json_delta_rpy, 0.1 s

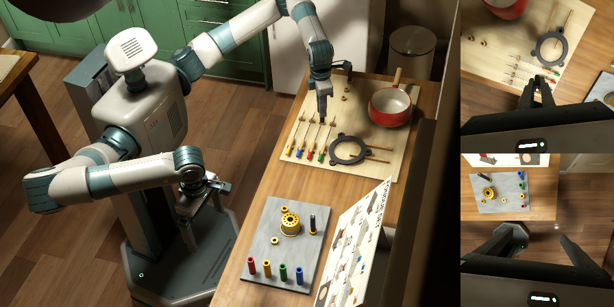R 502 -343 340, 0 0 -100, 0 -100 0, 128. L 543 333 170, 0 1 -100, 62 -79 0, 15. Base. Camera 1125 -1001 1588, -41 54 -74, 87 48 -13

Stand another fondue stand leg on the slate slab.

{"right": {"position": {"x": 0.1, "y": -0.4, "z": -0.1}}, "left": {"position": {"x": 1.8, "y": -23.4, "z": 2.1}, "grip": 0.00}}
